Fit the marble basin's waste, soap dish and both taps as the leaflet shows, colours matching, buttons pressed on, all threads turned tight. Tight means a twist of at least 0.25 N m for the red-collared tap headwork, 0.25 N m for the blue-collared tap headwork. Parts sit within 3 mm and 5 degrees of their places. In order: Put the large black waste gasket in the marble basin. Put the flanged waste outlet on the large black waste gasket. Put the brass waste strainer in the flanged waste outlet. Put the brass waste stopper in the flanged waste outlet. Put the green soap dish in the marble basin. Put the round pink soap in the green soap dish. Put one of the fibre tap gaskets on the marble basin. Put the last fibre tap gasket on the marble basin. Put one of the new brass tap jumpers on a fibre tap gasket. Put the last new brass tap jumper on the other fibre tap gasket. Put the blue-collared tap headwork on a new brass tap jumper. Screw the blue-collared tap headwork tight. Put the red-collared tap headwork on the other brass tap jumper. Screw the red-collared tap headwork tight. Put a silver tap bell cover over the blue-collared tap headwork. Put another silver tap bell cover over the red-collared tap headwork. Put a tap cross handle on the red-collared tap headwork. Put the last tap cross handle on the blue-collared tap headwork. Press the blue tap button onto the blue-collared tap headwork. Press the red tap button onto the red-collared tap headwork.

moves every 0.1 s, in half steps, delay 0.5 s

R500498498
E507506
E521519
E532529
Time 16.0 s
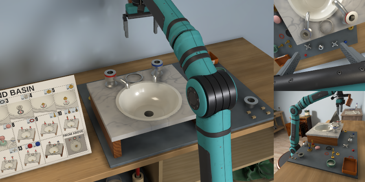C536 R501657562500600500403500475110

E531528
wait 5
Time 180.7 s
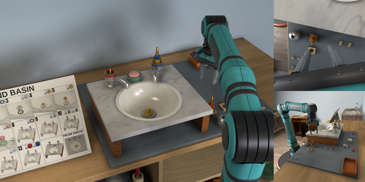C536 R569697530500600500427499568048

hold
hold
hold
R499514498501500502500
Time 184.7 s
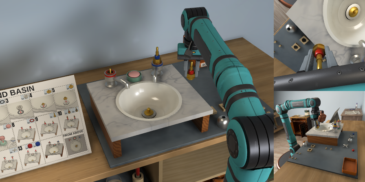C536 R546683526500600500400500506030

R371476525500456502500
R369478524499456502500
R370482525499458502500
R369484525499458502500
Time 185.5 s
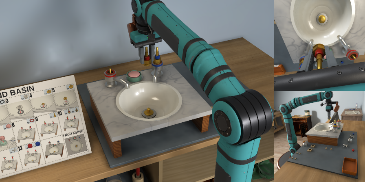C536 R500671534500600500412500452030

R425544515499472501500
R460550507500484503500
R489538502
R502518499501498502500
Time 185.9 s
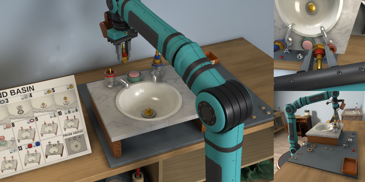C536 R480670538500600500425500434030

hold
hold
hold
hold
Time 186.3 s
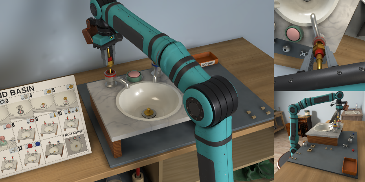C536 R468678541500600500436500423030

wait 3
R503498500
R504500502
hold
R504500499
R502500496
R502500496
R502500499
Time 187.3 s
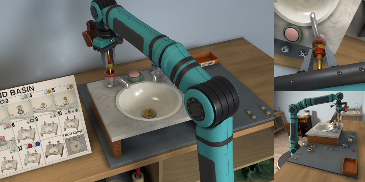C536 R468679541500600500437500423030

R502500499
R502502499
R503502497
R503504497
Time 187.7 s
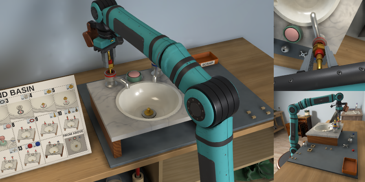C536 R468680541500600500437500423030

R504506499
R502508499
R502510499
R502510499
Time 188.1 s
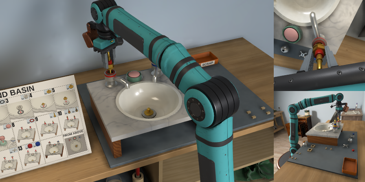C536 R468680541500600500437500423030

R503510497
R503510497
R503508497
hold
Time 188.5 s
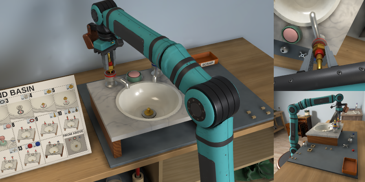C536 R468682541500600500437500423030

R503500500
hold
hold
R503498500500542500500
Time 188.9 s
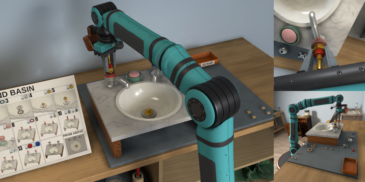C536 R468685541500600500437500423030

R503498500500586500500
R503498500500622500500
R503498500500632500500
R503498499500634500500
R503498499500634500500
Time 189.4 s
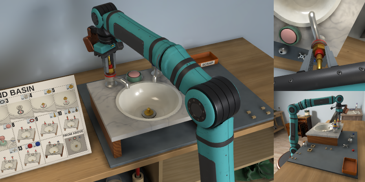C536 R468685541500600500436500423030

R502498500500634500500
R502498500500634500500
R502498499500634500500
R502498499500634500500
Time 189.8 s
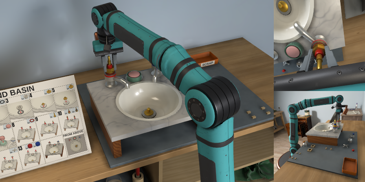C536 R468685541500600500402500479030

R503498500500632500500
R503498500500632500500
R503498499500632500500
R502498501500634500500
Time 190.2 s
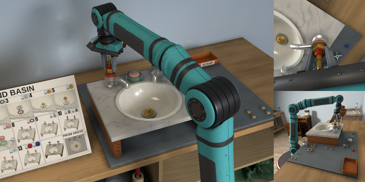C536 R468685541500600500416500555030

R502498500500634500500
R502498500500626500500
R502498499500590500500
hold
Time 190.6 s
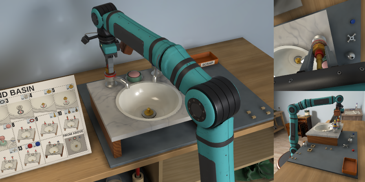C536 R468685541500600500489500599030

hold
hold
hold
R503498500500500500511
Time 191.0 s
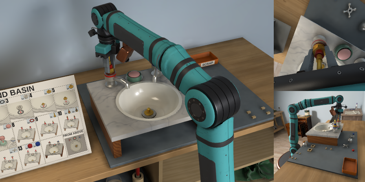C536 R468685541500600500553500585030

hold
hold
hold
R502496499500478500500
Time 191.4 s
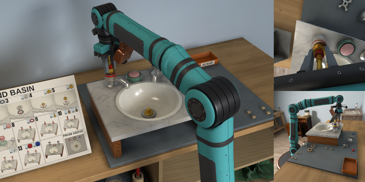C536 R468685541500600500563500578030

R502498499500438500500
R502498499500398500500
R503498498500378500500
R503496497500372500500
R502496498500372500500
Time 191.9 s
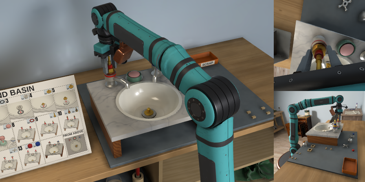C536 R468685541500600500563500578041

R502498498500372500500
R502498498502372500500
R503498499502372501500
R504496498502372501500
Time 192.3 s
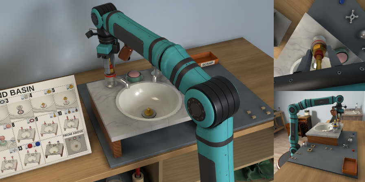C536 R468685541500600500521500598041

R503496500500372500500
R502498499500372500500
R502498499500370500500
R501498498500370500500
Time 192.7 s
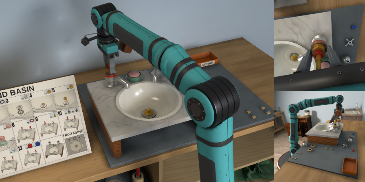C536 R468685541500600500440500580041

R504496498500372500500
R502496498500372500500
R503496499500372500500
R503498499499372502500
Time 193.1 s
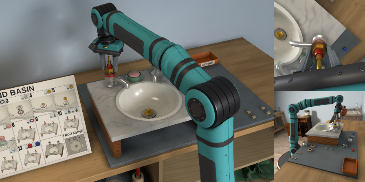C536 R468685541500600500403500526041

R504498498499372502500
R503498497498372501500
R504496498500372500500
R501496497500372500500
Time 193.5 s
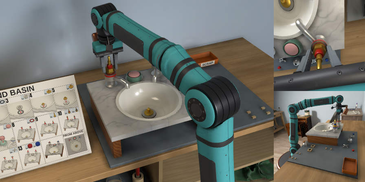C536 R468685541500600500417500444041

R502498500500394500500
R502498498500434500500
hold
hold
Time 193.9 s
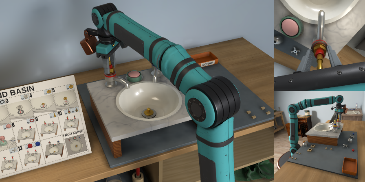C536 R468685541500600500470500405041

hold
hold
R503496499500500500474
hold
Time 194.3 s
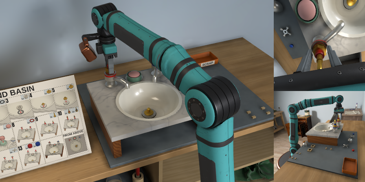C536 R468685541500600500535500406041

hold
hold
R503498499500524500500
R503498499500564500500
R503498499500602500500
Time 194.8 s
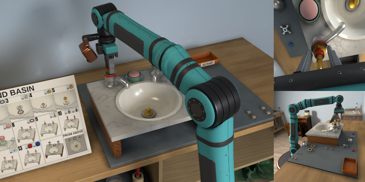C536 R468685541500600500536500407031

R502498500500622500500
R502498500500626500500
R502498500500628500500
R502498499500628500500
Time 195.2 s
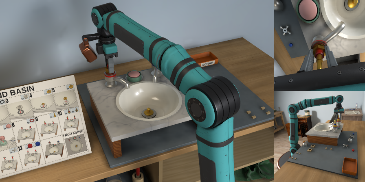C536 R468685541500600500524500403030

R502498499500628500500
R503498500500628500500
R502496501500628500500
R502496501500630500500
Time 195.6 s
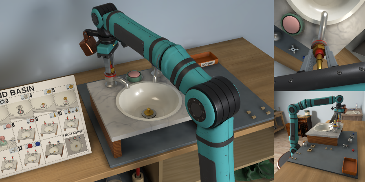C536 R468685541500600500453500412030

R502496501500630500500
R502496500500630500500
R502496500500628500500
R502496501500628500500
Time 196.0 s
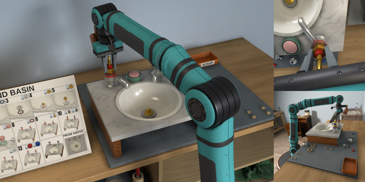C536 R468685541500600500405500468030

R503496501500628500500
R503496500500628500500
R503496500500628500500
R503496499500628500500
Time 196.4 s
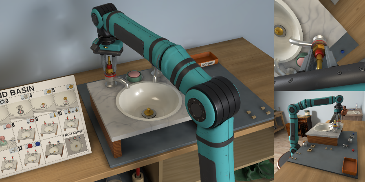C536 R468685541500600500406500534030

R503496499500628500500
R504496501500630500500
R504496500500630500500
R504496499500606500500
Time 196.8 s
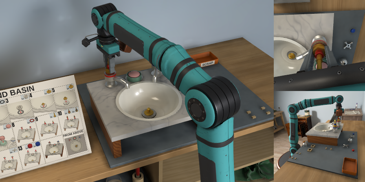C536 R468685541500600500455500590030

R504496498500564500500
R503496501500526500500
hold
hold
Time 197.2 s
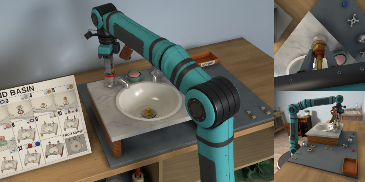C536 R468685541500600500530500595030

hold
R502498499
hold
hold
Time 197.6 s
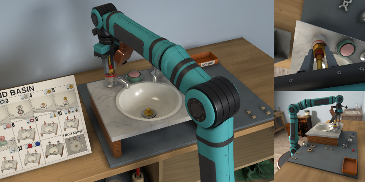C536 R468685541500600500563500578030

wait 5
R502498499500500500511
hold
hold
R503496497
R503496497500490500500
R504496499500454500500
R504496499500414500500
R504496499500384500500
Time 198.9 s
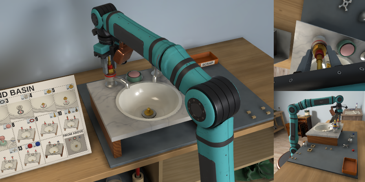C536 R468686541500600500563500578041

R504496498500374500500
R502496499500372500500
R502496498500372500500
R502498498500372500500
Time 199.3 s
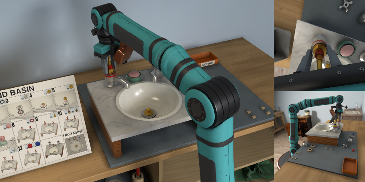C536 R468685541500600500552500585041

R502498499502372501500
R503498499502372501500
R501496498502372501500
R503496497500370500500
